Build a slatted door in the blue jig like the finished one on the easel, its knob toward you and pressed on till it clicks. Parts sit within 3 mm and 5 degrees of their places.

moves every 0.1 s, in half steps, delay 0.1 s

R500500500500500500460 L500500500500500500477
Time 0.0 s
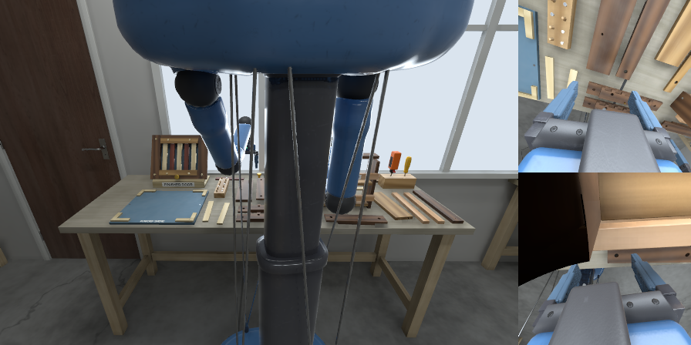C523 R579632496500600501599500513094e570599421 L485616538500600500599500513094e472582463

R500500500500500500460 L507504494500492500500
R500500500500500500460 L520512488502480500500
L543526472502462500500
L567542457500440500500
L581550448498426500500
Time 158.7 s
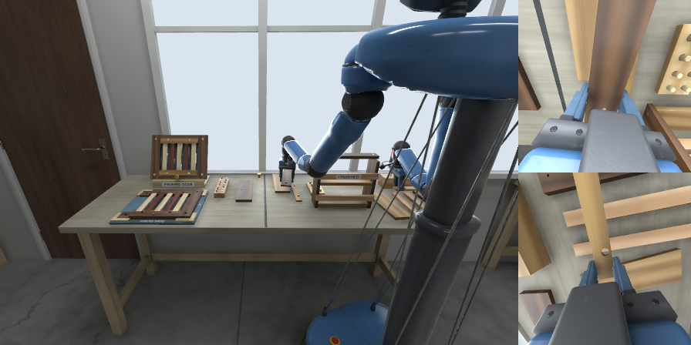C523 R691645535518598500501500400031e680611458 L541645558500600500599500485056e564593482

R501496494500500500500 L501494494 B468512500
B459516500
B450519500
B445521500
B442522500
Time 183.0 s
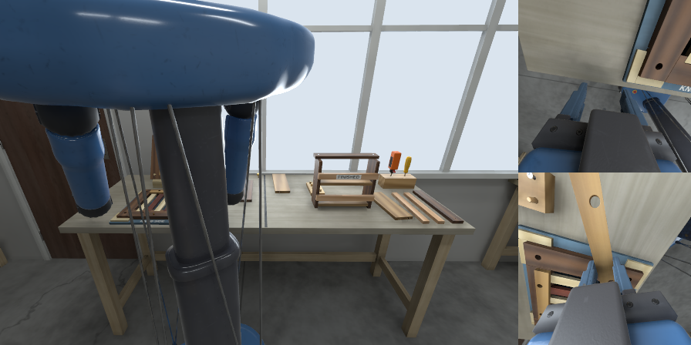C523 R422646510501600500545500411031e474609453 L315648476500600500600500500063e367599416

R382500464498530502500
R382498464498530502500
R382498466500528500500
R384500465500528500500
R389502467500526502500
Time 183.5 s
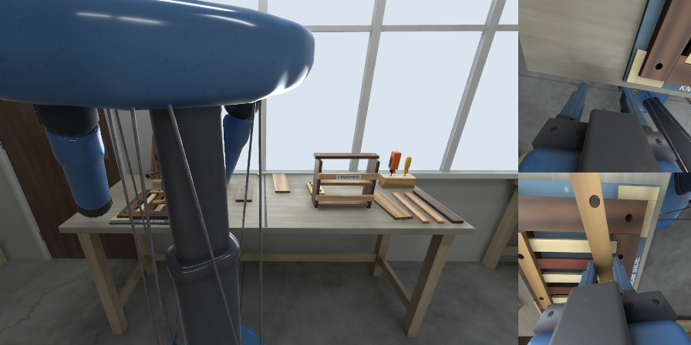C523 R391646500501600500519500402031e456603457 L315648476500600500600500500063e367599416

R405510469500522502500
R432520478500516502500
R461524488500510502500
R483520496
R496512499
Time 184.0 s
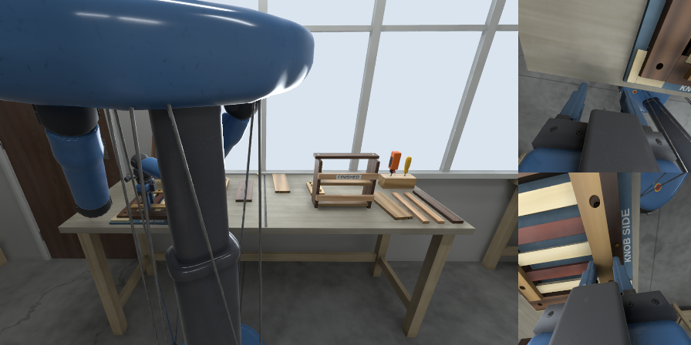C523 R369650492500600500501500400031e441594458 L315648476500600500600500500063e367599416

hold
hold
hold
hold
hold
R500502502
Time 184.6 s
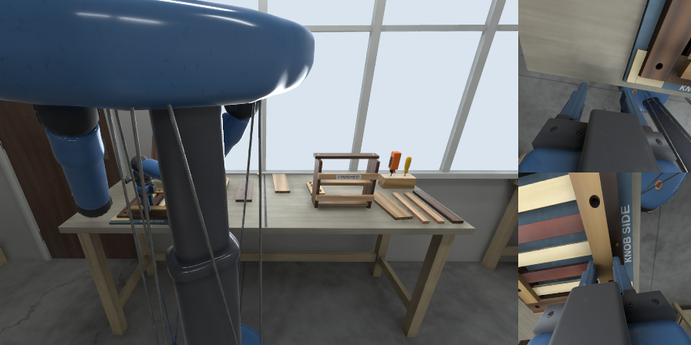C523 R368652492500600500501500400031e441594458 L315648476500600500600500500063e367599416

R503506503
R503508503
R502510500
R500510500
R500510500
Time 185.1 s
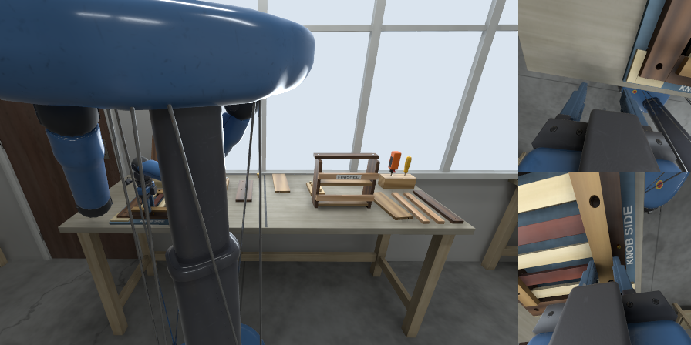C523 R369654493500600500501500400031e441594458 L315648476500600500600500500063e367599416

R500506500
R500504500
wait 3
R502500498500500500512
hold
hold
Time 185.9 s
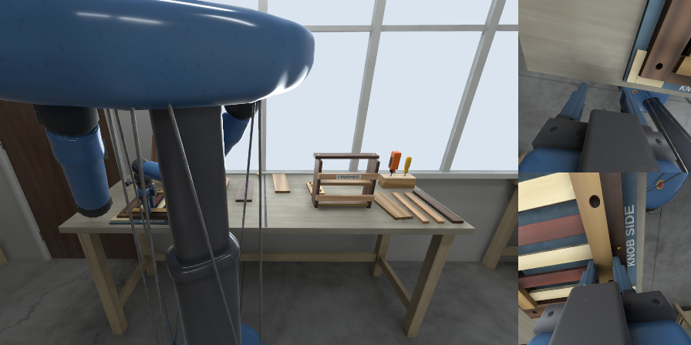C523 R369655493500600500501500400031e441594459 L315648476500600500600500500063e367599416

R500500500
hold
hold
R500494500 L508498498
R500488500 L520498496
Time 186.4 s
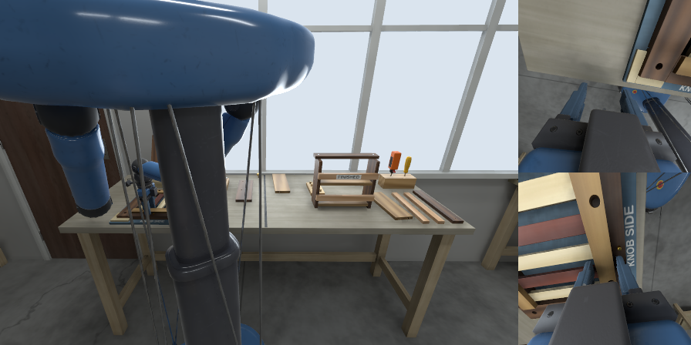C523 R369656493500600500501500400043e441594459 L315648476500600500600500500063e367599416

R508476498500502500500 L544498495
R520464496500506500500 L570496491
R541464491500512500500 L586496490
R569474487500520500500 L590496489
R586484484500526500500 L578496492
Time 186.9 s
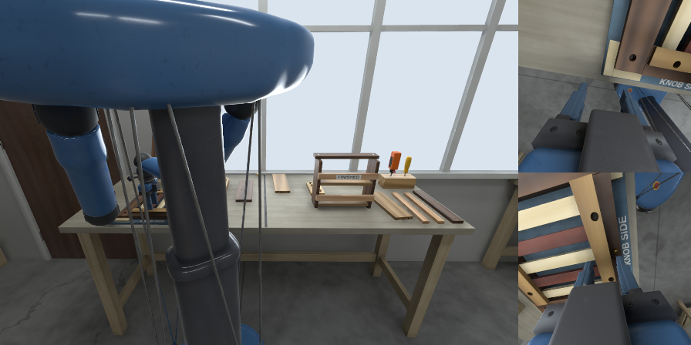C523 R375648492500600500494500400043e445597457 L331647474500600500600500500063e375604411

R592492482500526500500 L554496495500502500500
R579498485500522498500 L530498496
R555500490498516498500 L510500498500500500500
R532500495500510498500
hold
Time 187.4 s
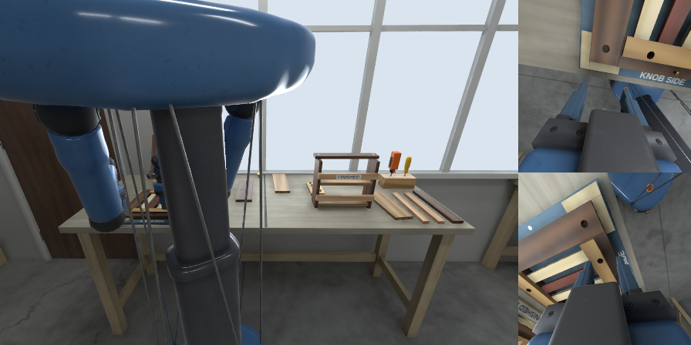C523 R394646489499600500475500403043e462606451 L342646473499600500600501500063e381607406

hold
hold
hold
hold
B499500501
B496496510
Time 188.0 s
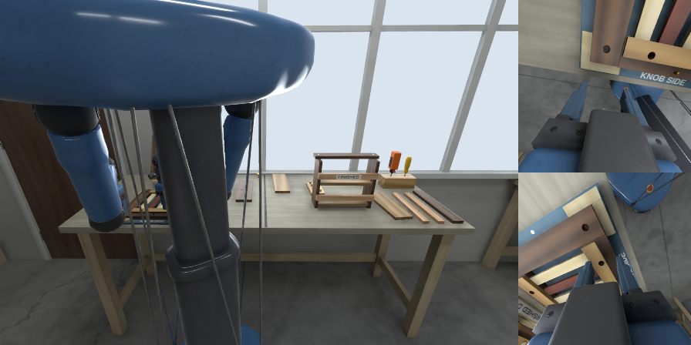C523 R396646488500600500474500404043e463607450 L342647473500600500600500500063e381607406

B490490527
B483484544
B478480556
B476478560
B478479557
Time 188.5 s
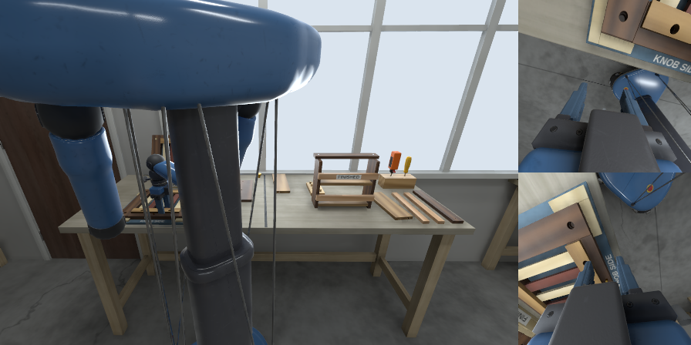C523 R392647479500600500485500401043e465606449 L341647457500600500599500512063e389607395

B482483547
B488489531
R495504505 B496496513
hold
hold
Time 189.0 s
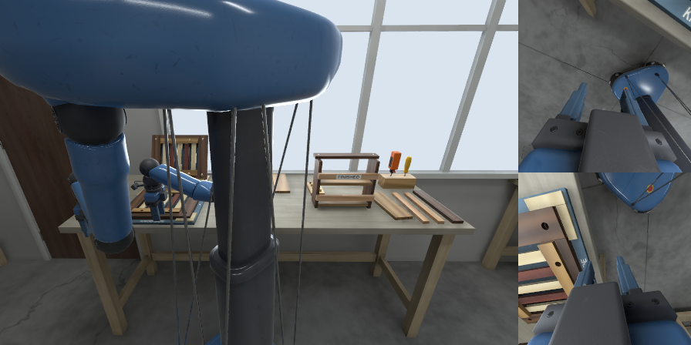C523 R393646465500600500500500400043e467607447 L345646436499600500597501526063e400607382

hold
hold
hold
hold
hold
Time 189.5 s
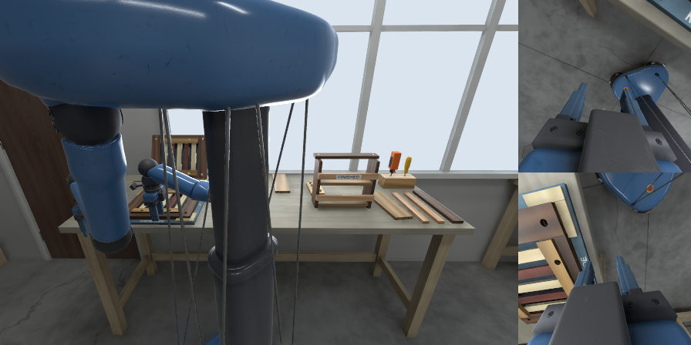C523 R391646466500600500500500400043e467607447 L343646437500600500597500526063e399607383

hold
hold
R512494510500500500537
R531484522
R554474542503498505500
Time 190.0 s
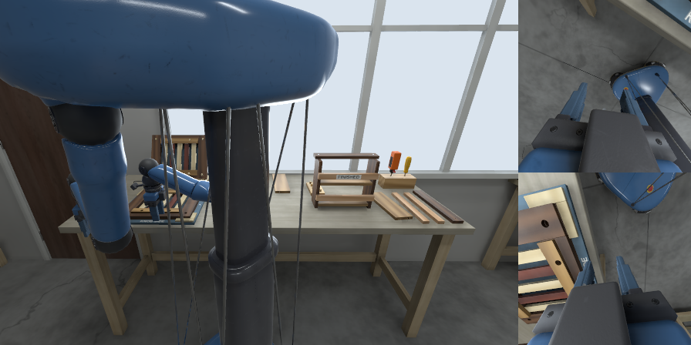C523 R392646467500600500500500400043e468607447 L343647437500600500597500526063e400607383

R569464557507498513500
R580460567512498516500
R585458572514498516500
R587456571515498511500
R587456571516498509500
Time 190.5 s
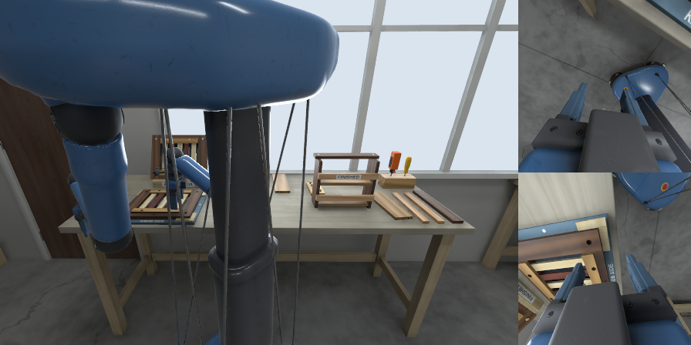C523 R411636482488599507501507400080e483610446 L344647437500600500597500526063e400607383

R587456573518500506500
R588456575519500502500
R588456575520500500500
R590456575522500497500
R590456575522502495500
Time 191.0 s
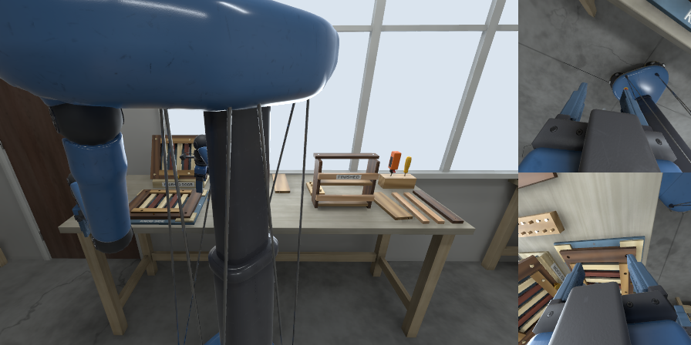C523 R435624503482596523502523403080e493611443 L344647437500600500597500526063e400607383

R590456575521502491500
R590456575520502490500
R592454575520504488500
R594454576519504486500
R594454576517504484500
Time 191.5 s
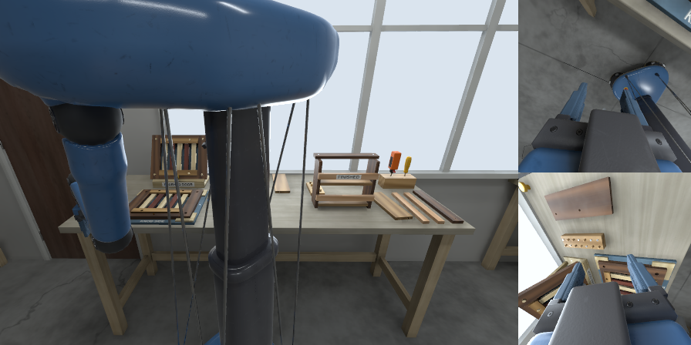C523 R459612523489591541502541409080e493611446 L344647437500600500597500526063e400607383

R594454576517504484500
R594454574515504483500
R594454574512504481500
R594454574508504482500
R593454572506504482500
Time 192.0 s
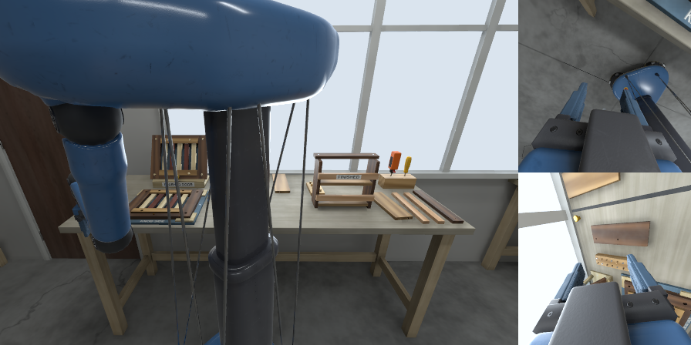C523 R484600543503585553507553415080e492609460 L344647437500600500597500526063e400607383

R593454572504504483500
R593454572503504483500
R595454572501504484500
R595454570497504484500
R592456568495504485500
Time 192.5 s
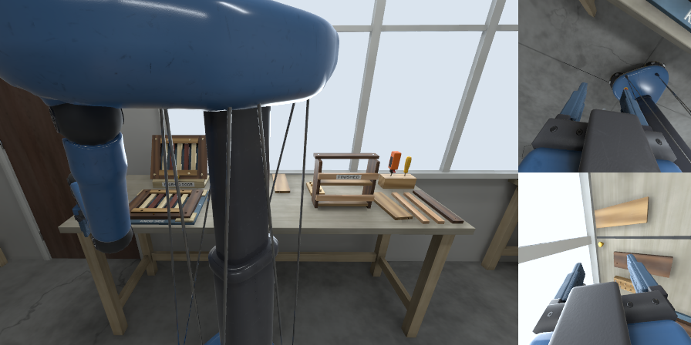C523 R509587563517582555512554417080e497602480 L344647437500600500597500526063e400607383

R592456566493502487500
R592460558489502488500
R596472529489504488500
R600486497492506490500
R603500466494508489500
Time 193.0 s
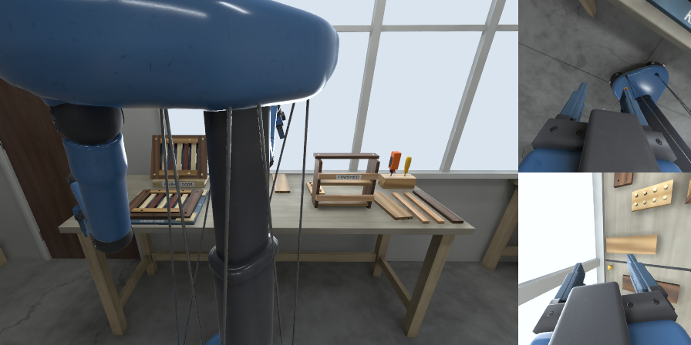C523 R535578577529583548516545412080e508589498 L344647437500600500597500526063e400607383

R605510445494510489500
R603514435492510491500
R603514435488508492500
R605518435486508493500
R603518435487510495500
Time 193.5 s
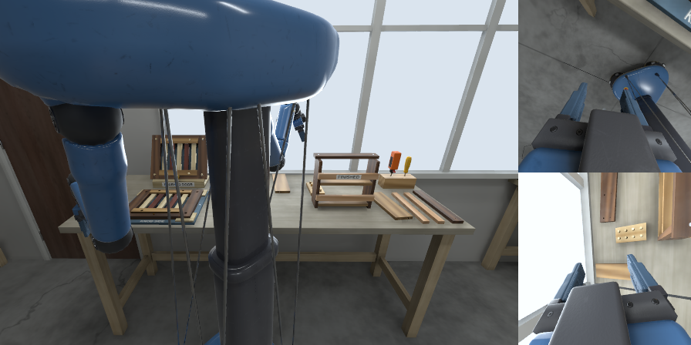C523 R563580564539584538512537408080e519591493 L344646437500600500597500526063e400607383

R602516433485510497500
R602514433483508497500
R602516433484506499500
R600516434482506502500
R596516434483508506500
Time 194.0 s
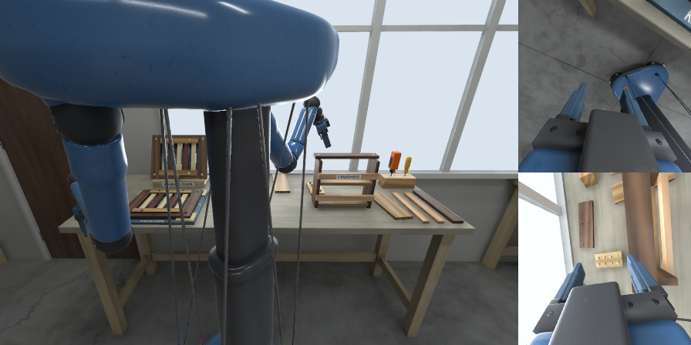C523 R592585546544587523506522403080e532589487 L344647437500600500597500526063e400607383

R587514440483508508500
R564510456487504505500
R541506471491502504500
R517502486
R503500497
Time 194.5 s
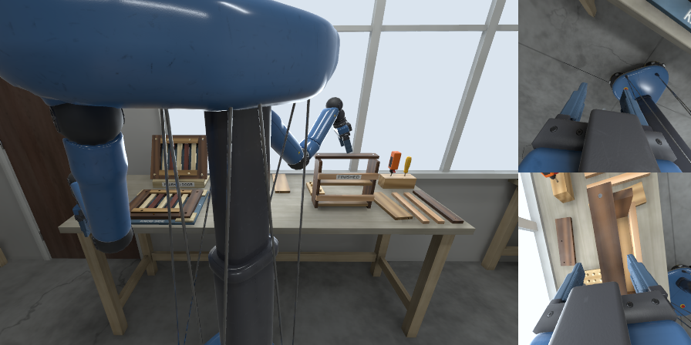C523 R613588533540591509501509400080e543584484 L344646437500600500597500526063e400607383

hold
hold
hold
hold
hold
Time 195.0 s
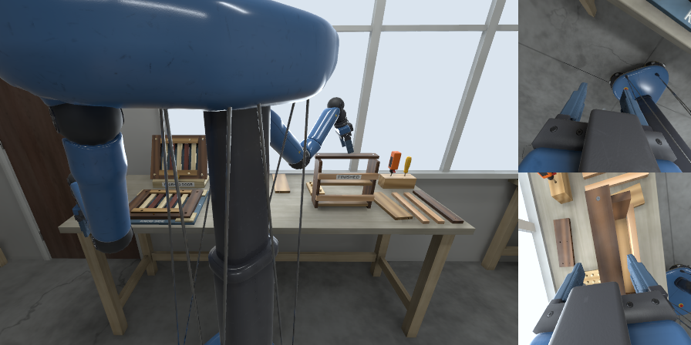C523 R613589533540591508501509400080e544584484 L344647437500600500597500526063e400607383

hold
hold
R502506498498500502500
R503516495495500505500
R503528495493500508500
R503536495492500510500
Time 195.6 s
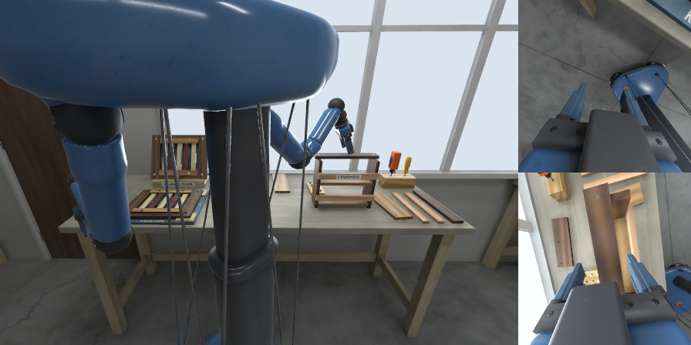C523 R613590532538592507500507400080e544583484 L344647437500600500597500526063e400607383

R501538496492500510500
R498536498491500508500
R498530498495500505500
R498520500
R500510500
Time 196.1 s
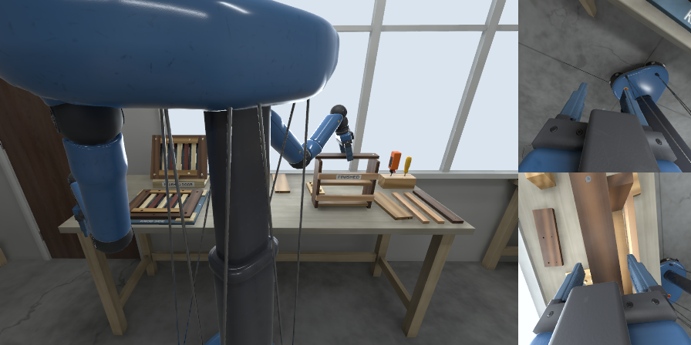C523 R613600531531595500500500400080e544583484 L344646437500600500597500526063e400607383

hold
hold
R500500498500500500460
R500500498500500500460
R500498500500500500460
R500498500500500500460
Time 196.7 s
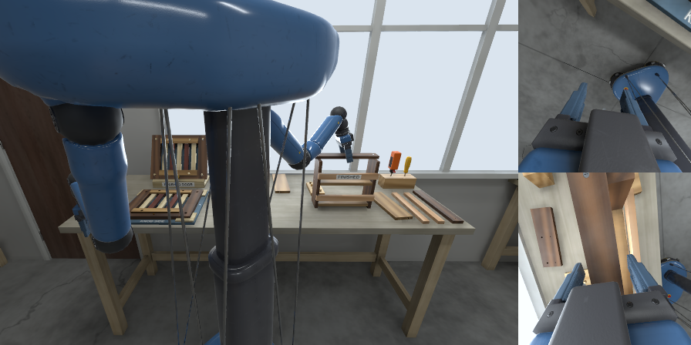C523 R613601531531595500500500400076e544584484 L344647437500600500597500526063e400607383

R500500500500500500460
R500500500500500500490
R500500500500500500490
R500496500500500500490
R500490498
R503484497
R507478492500496500500
